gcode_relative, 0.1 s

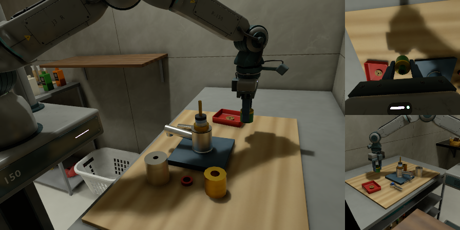R 590 403 96, -1 0 -100, 2 -100 0, 39. Base. Camera 681 -249 392, -43 81 -40, 90 43 -10

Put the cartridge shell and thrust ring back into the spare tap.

G91 G1 X-7.9 Y-9.0 Z18.0 A0.0 B0.0 C0.0 S33.0
